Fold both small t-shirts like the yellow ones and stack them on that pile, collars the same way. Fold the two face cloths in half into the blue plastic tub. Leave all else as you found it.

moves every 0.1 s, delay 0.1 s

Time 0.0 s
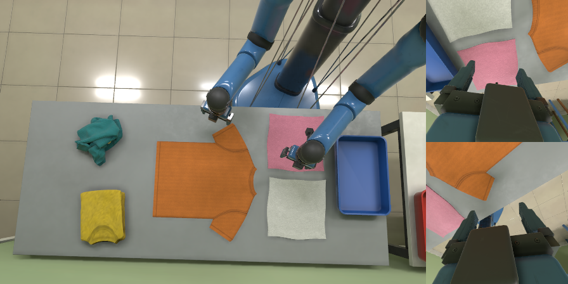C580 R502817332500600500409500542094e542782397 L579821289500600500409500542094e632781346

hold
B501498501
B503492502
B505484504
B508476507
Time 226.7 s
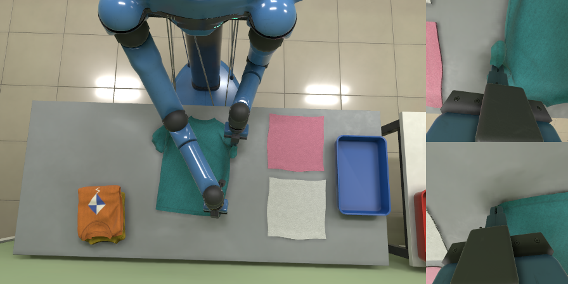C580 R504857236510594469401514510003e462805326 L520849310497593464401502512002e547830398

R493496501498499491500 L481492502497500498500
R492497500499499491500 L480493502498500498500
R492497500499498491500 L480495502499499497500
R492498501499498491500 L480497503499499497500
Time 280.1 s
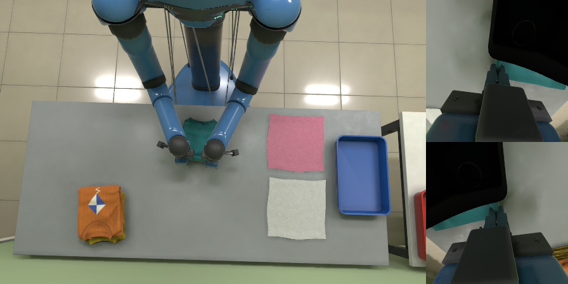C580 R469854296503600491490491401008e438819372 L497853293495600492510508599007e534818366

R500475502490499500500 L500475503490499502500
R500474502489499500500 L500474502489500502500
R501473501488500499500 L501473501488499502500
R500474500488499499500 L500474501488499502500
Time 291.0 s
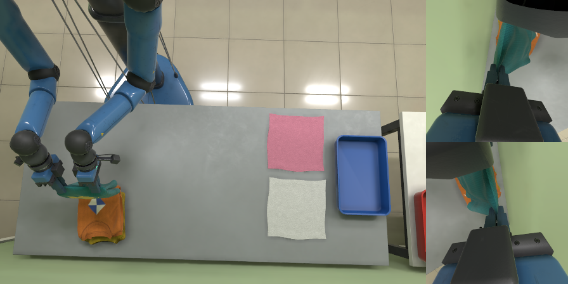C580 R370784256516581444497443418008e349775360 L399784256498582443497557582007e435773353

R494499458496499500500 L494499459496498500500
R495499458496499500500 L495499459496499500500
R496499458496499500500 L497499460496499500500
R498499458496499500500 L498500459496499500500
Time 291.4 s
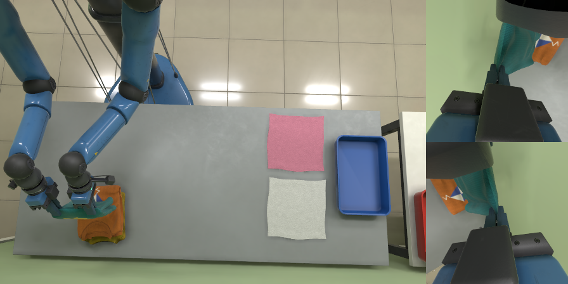C580 R368784237517578440498440420008e349770347 L396784238499580439496560580007e431767342

R501500458496500500500 L500501459496499500500
R502502459496500500500 L503502459496499500500
R503504460496500500500 L504504460496499500500
R504505464496500500500 L504506464496500500500
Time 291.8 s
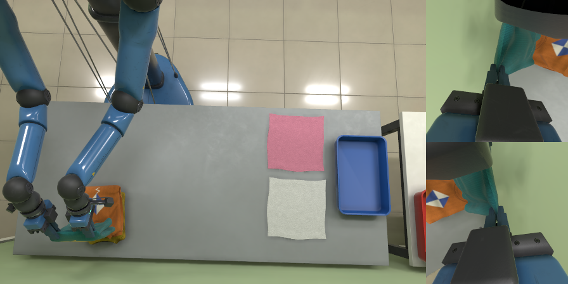C580 R368786216518575436499435424008e350760331 L396786217501576435494565576007e428756327

R504507469497500500500 L503507470497500500500
R503509475498500500500 L502509475498500500500
R502511480498500500500 L502511479498500500500
R501514485498500499500 L501514485498500500500
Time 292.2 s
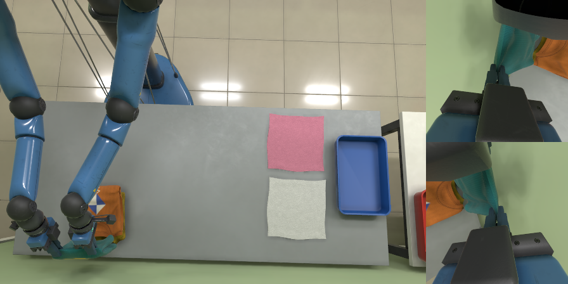C580 R369789205518573434499433425008e351753324 L397789206501574433494567574007e427750321

R501516489 L501516490498500500500
R500518496498500500500 L500517496
R500517501 L500517501499500500500
R500516504 L500515504498500500500
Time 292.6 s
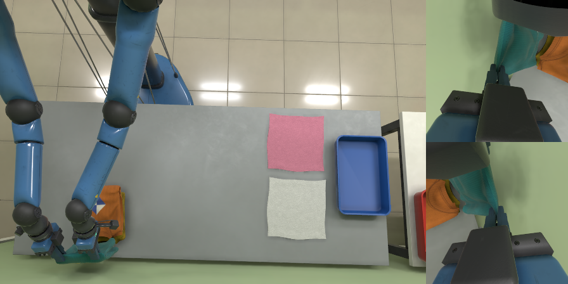C580 R369797201518572433499432427008e351749320 L398797202501573432494568573007e426745317

R500512506498500500500 L500513506498500500500
R500510510 L500510510
R500508513 L499507513499500500500
R499505517499500500500 L499506517498500500500
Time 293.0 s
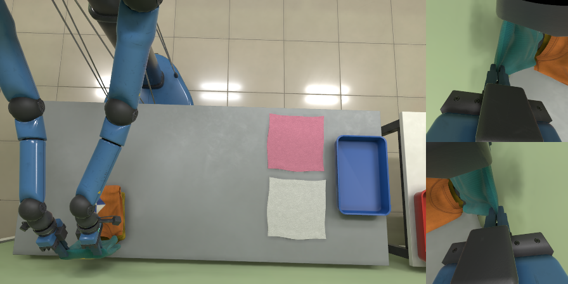C580 R369802204518571432499431428008e351752323 L398802206501572430494569572007e427748319

R499505520498500500500 L499505519
R499506520498500500500 L499506520498500500500
R499506519498500500500 L499506519
R498506519498500500500 L499507520498500500500
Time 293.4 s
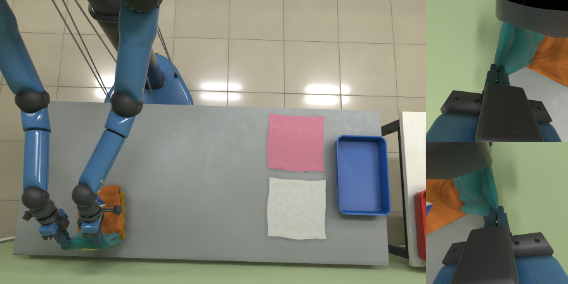C580 R369805212518569430499429429008e350760332 L397805214500570429495571570007e428757328

R498507519498501500500 L498506519
R499506519498501500500 L499507519498499499500
R499505518498500500500 L499506518
R499505516 L499505516499500500500
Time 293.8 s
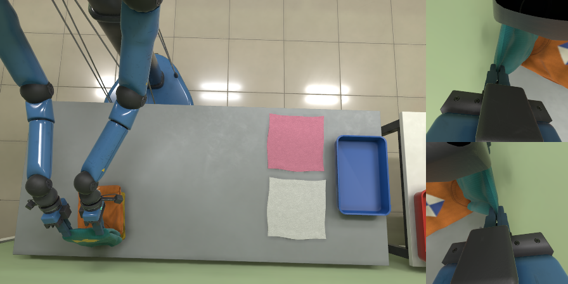C580 R368808221518567428498427431008e349767341 L396808222501568427494573568007e430764336

R499505515499500499500 L499504514499500500500
R500504514 L499505514499500500500
R499504513499500500500 L499504513499500500500
R499503512 L500503512499500500500
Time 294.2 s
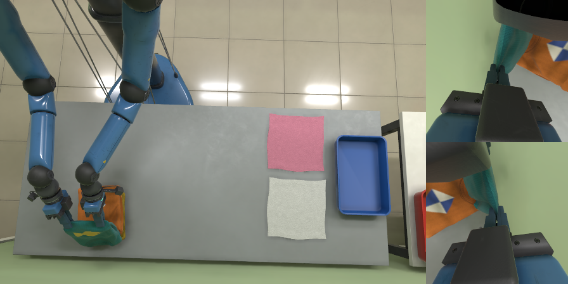C580 R368810227518566427497427432008e349771349 L396811229501568426494574567007e432768343

R499503510 L500503511
R500502506
R500500502 L500500502
hold
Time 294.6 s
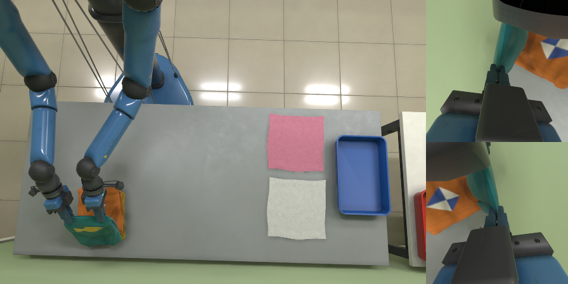C580 R367811231518566427498426433008e348773353 L396811232501567426495574567007e433770346

R500500500
L500500500
hold
hold
hold
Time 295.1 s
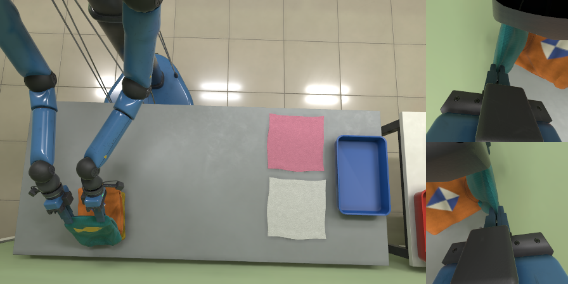C580 R367811231518566427498426432008e348773353 L396812232501567426494574567007e433770346

hold
hold
R500502504499500500500 L500502503499500500500
R499504508 L499504507
R499506510499500500500 L499506511499500500500
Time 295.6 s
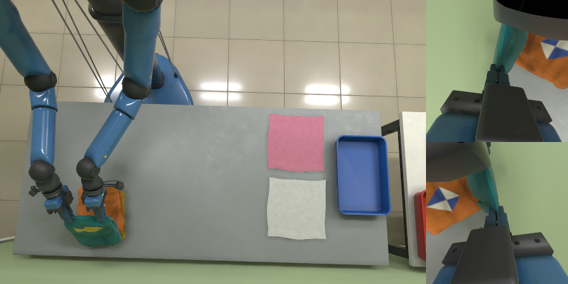C580 R367812231518566427498426433008e348773354 L396812233501567426494574567007e433770347

R499506511498500500500 L499506511498500500500
R499507512498500500500 L499508512498500499500
R499509512498500500500 L499509512
R499511512498500500500 L499511513498500500500
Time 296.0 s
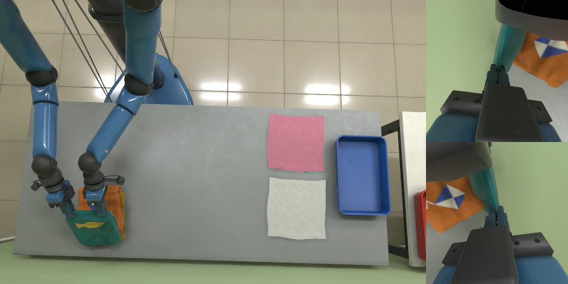C580 R367815237518564425498424435008e348776361 L395816238501565424495576565007e434773352

R499512513498500500500 L499512513
R499513513498500500500 L499513513498500500500
R499514513497500499500 L499513512497500500500
R499515513497500499500 L500515513497500500500
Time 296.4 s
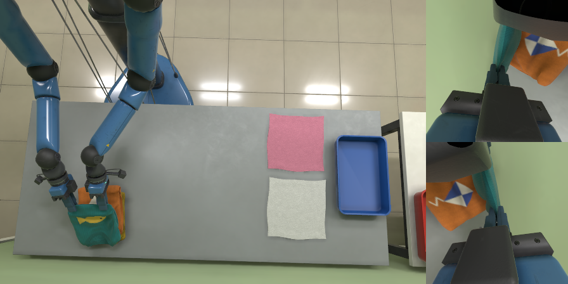C580 R366820241518562424498423436008e347777365 L395820243501563423495577563007e436774356

R499515512497500500500 L499516513497500500500
R499516512497500500500 L499516512497500499500
R499516512 L500516511
R499516511498501500500 L500515510498500500500
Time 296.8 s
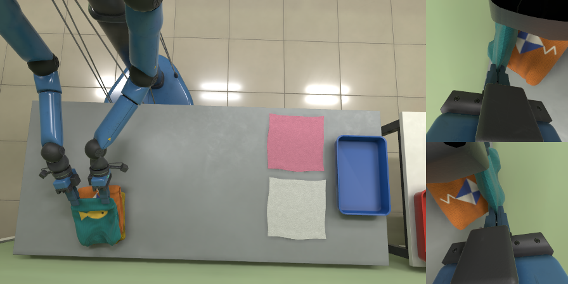C580 R366827247518559421497420440007e346778371 L394827249502560420495580560007e437776360

R500514509 L499515510497500500500
R500514509498500500500 L499514510
R499512508 L500512508498500500500
R499511507498500500500 L500511506
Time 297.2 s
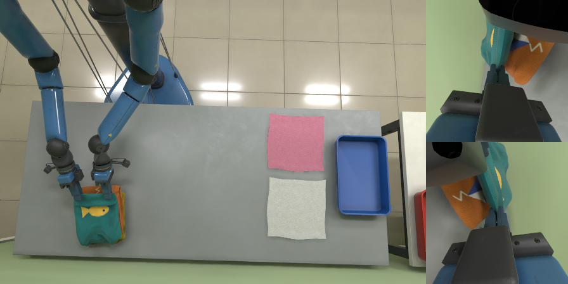C580 R366834251518557420497419442007e346779375 L394834253502558418495582558007e438776363

R500509506 L500510506499500500500
R500509506499500500500 L499508505499500500500
R499507504 L500506504499500500500
L500503502
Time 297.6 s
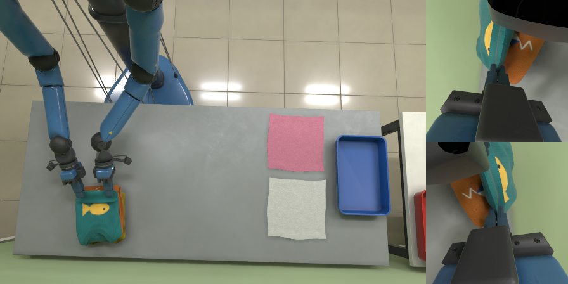C580 R366839254518555418497418444007e346779376 L394839256502556417495583556007e438776364

R500500501
hold
hold
hold
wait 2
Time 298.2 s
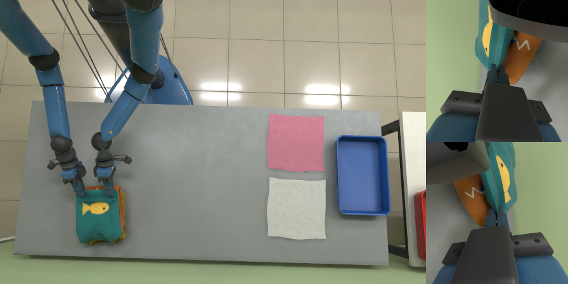C580 R366840254518555418497418444008e346779377 L394840256502556417495583556007e438776364

R500499500499500499507 L501498501500500500507
R500498501 L501497501
R500498502500500500514 L500498501500500500514
R501498502 L500498502
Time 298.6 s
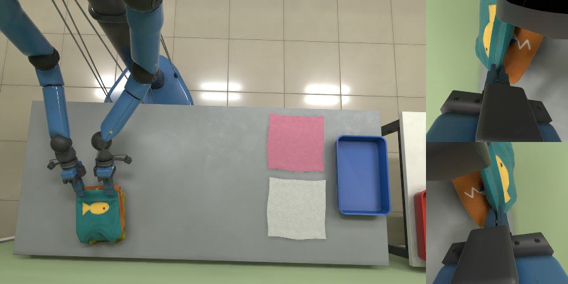C580 R366839255518554418496417444009e346779377 L394839256502556417495583556008e438777364

R501498502500500500513 L500497503500500500514
R500497502 L500497503
R499497502 L500498502
R499498504 L499498503
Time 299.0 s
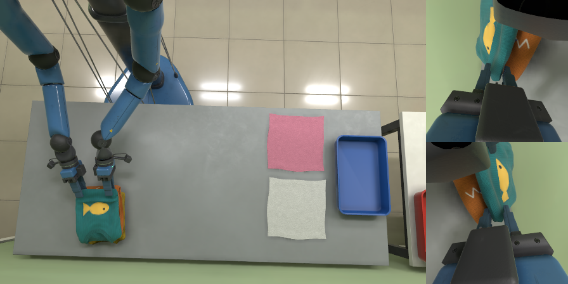C580 R366838255518554418496417444030e346779378 L394838257502556417495583556029e439777365

R500498505 L499497505
R500498507 L500497507
R500498509500500500503 L500498509500500500503
R499497512 L499498512
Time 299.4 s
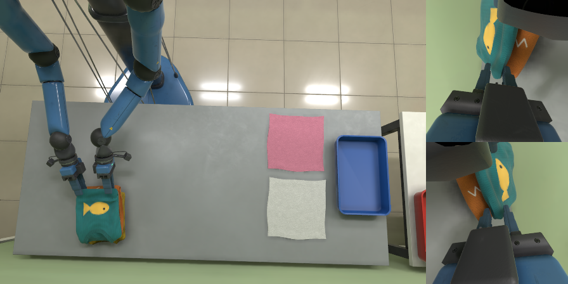C580 R365838258518555418496417444030e346780381 L394837260502556417495583556029e440777367

R499496514 L499496513
R499495515501500500500 L499495515501500500500
R499495516503500500500 L499495517502500500500
R499493516503500500500 L499493517503500500500
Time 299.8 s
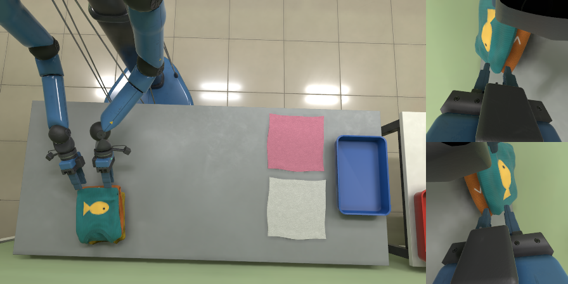C580 R365836264518556419496418443033e345780387 L393836266502557418495582557032e442778371

R499492516504500500500 L499492516504500500500
R499491516506500500500 L499491515506500500500
R499490514506499501500 L499491514507500500500
R500490513507499501500 L499490513507500501500
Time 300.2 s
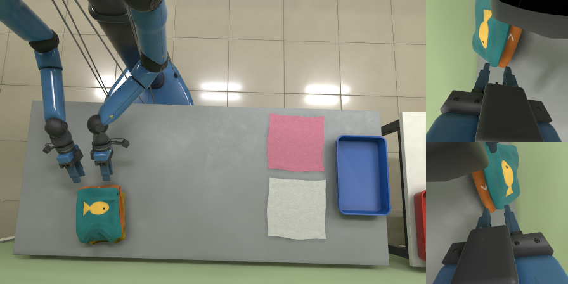C580 R365832272518562423497423437033e344780393 L393832273502563422495578563032e445779376

R500489512508500501500 L499489512508500501500
R499489512509499501500 L499489511509500500500
R499490511508499500500 L499490510508500500500
R500494506505500500500 L499494506505500500500
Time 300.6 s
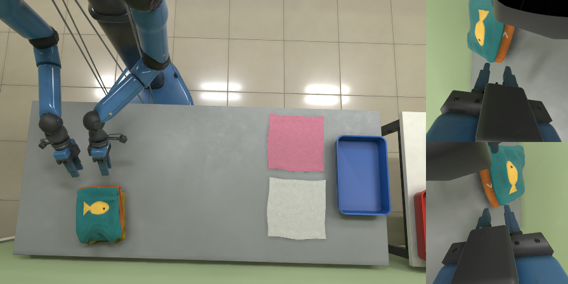C580 R364827277518571432499431428033e344779396 L393827279501572431495569572032e447779377

hold
hold
hold
L500499500
hold
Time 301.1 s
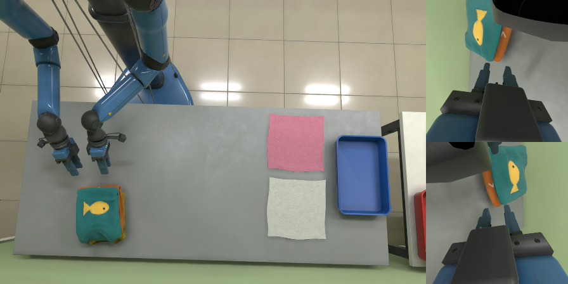C580 R364826278518573434498433426033e344779396 L393826280501574433495567574032e447779377

B500501500
B500504500
R500500500 B500508500
B500513501
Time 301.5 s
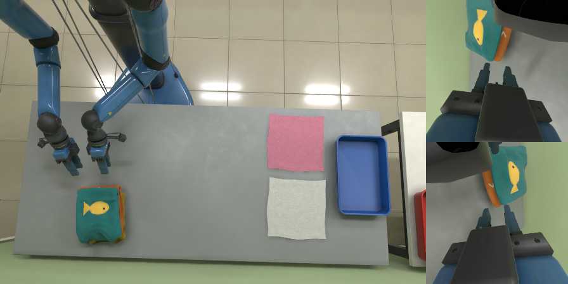C580 R365826278518573434498433426033e344779396 L393826280501574433495567574032e447779377

B501518501
B501523501
B500527501
B500531501
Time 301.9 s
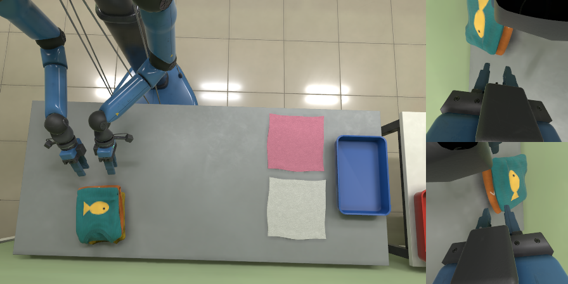C580 R373826277518573434499433426033e352779395 L401826279501574433495567574032e455779377

B501534501
B501538501
B501542501
B501545502
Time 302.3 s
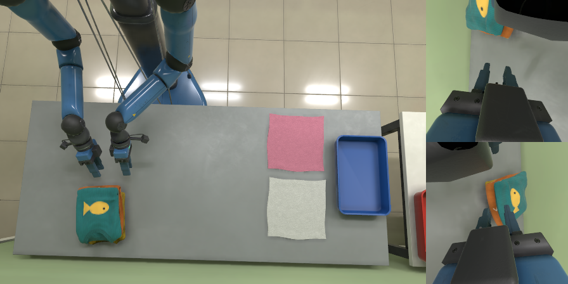C580 R388826276519573434499433426033e367779394 L416826278502574433495567574032e470779376

B501548502
B501551502
B501554502
B501556502
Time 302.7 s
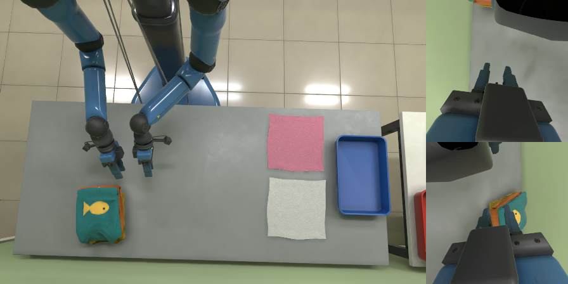C580 R410826275519573434499433426033e388779393 L439826277502574433494567574032e492779375

B501558502
B501560502
B501561502
B501562503
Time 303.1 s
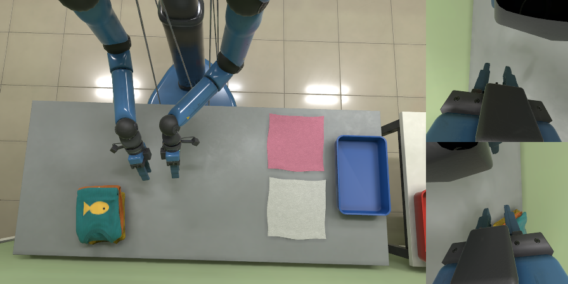C580 R437826273519573434500433426033e414779391 L465826276502574433494567574032e518779374

B501564503
B502564502
B502564502
B501564502
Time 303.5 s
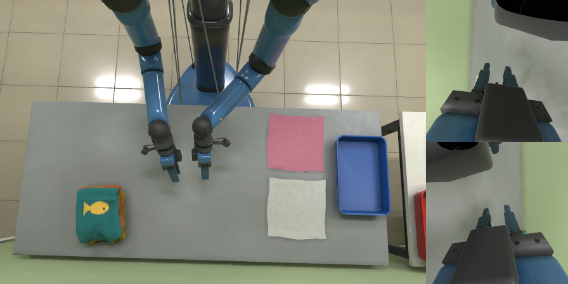C580 R466826272520573434500433426033e443779389 L494826274503574433493567574032e546779373

B501563502
B501562502
B501561503
B501560503
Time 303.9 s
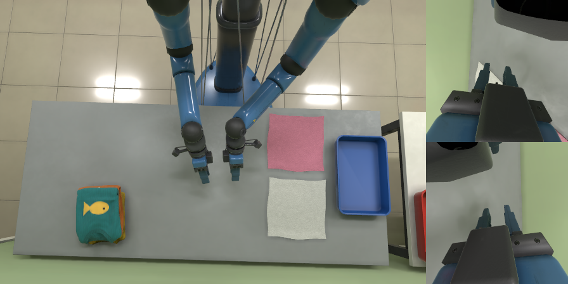C580 R496826271520573435501433426033e471779388 L524826273503574433492567574032e575779373

B501558502
B501556502
B501554502
B501551502
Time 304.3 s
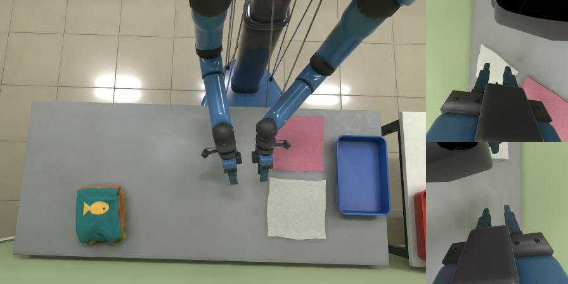C580 R523826270521573435501433426033e497779387 L551826273504574433492567574032e601779372

B501548502
B501545501
B501542501
B501538502
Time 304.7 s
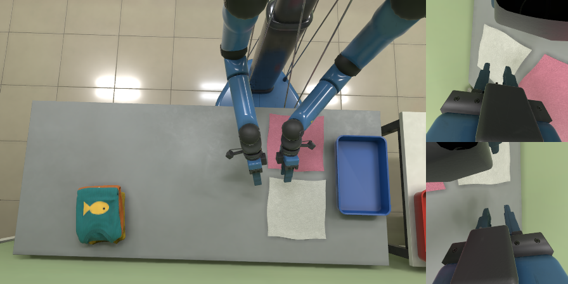C580 R545826269521573435502433426033e519779386 L573826272504574433491567574032e623779372

B501534502
B501530501
B501526500
B500522501
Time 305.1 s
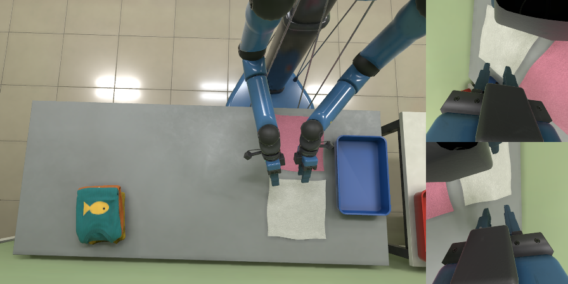C580 R561826269521573435502433426033e535779386 L590826272504574433491567574032e639779372

B500518501
B500513500
B500508500
B500504500
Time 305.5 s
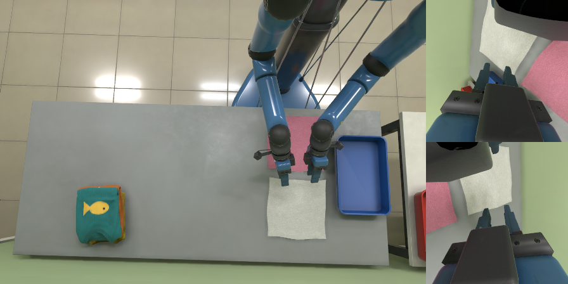C580 R570826269521573435502433426033e543779385 L598826272504574433491567574032e647779372

L498500500500500500500
L499500500
hold
hold
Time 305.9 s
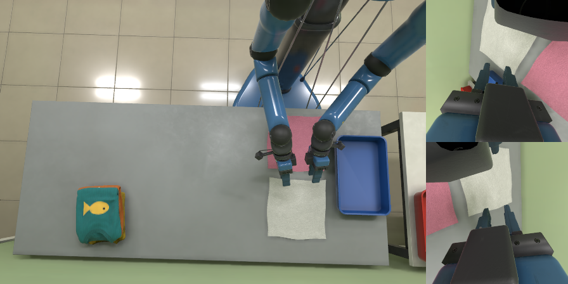C580 R570826269521573435502433426033e544779386 L599826272504574433491567574032e648779372

hold
R500497496503500501500 L503497496503501500500
R498495492506501501500 L504495490506501500500
R497493489508502501500 L506493486508501499500
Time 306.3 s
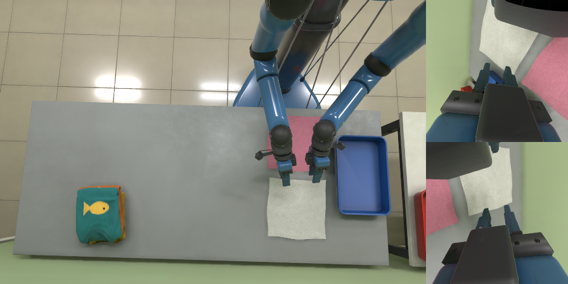C580 R570826268521574436503434425033e544780384 L599826271504575434491566575032e648779371

R496492487510502502500 L507491484510502499500
R496490484512502503500 L508489481512503499500
R496488483514503503500 L510489479513503499500
R495487482515503503500 L511488478514503499500
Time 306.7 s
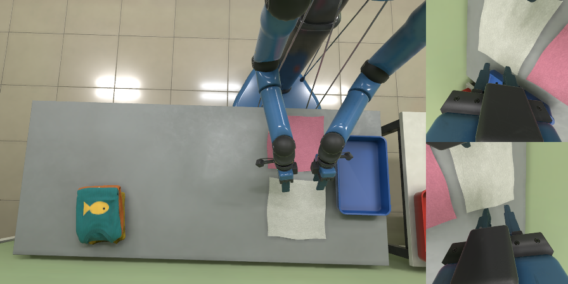C580 R569822262517583447502446416033e546780372 L602822264503584446495554584032e643778363

R495487481515503504497 L511487476515503500500
R495487480515504504497 L510487476515503500500
R495487481515504504500 L511487476515503499500
R495487482514503504497 L511487477514503500500
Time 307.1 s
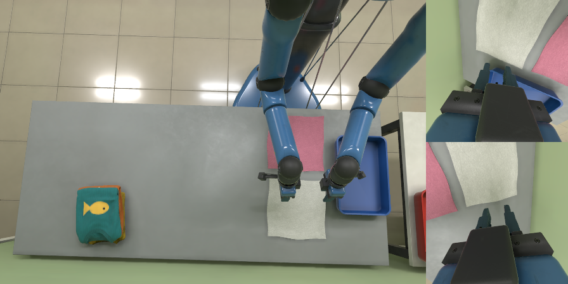C580 R567817254510594467499467406033e549776351 L607817254501594466499534594032e639773346

R495487483513503504500 L510487479513503500497
R496488485512503504500 L509489481512503500500
R497490487511503503500 L508490483511502500500
R497492489509502503500 L506491487509502501500
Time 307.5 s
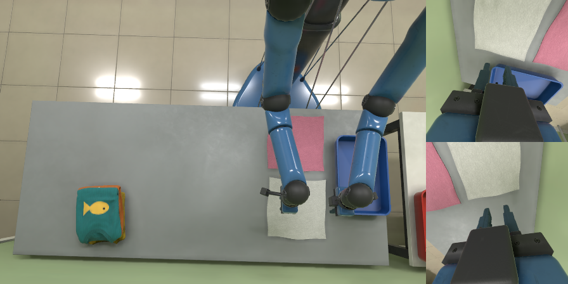C580 R564811246503599486496486401030e552768332 L611812244500599486504514599032e636762327

R497493491506501502500 L505493490506502501500
R499496496503501501500 L503496495503501500500
R500498500 L501498499
hold
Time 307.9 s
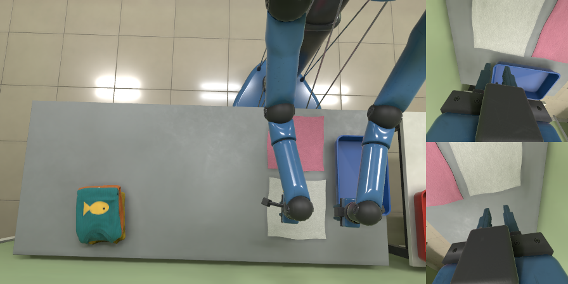C580 R563809242500600497494497400030e553761323 L613809239499600497507504600029e636755318

hold
hold
hold
hold
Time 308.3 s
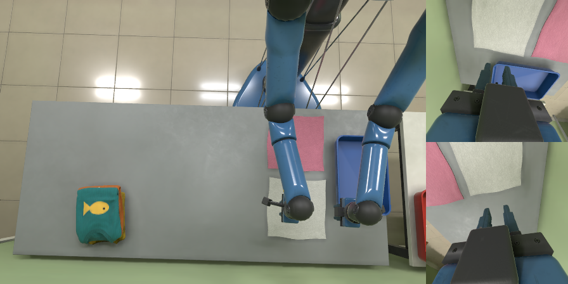C580 R563809243500600496493496400030e553761323 L613809239500600496507504600029e636755318

hold
hold
R500502500e500503499 L500503501e500503499
R500508500e500508499 L500508501e500508499
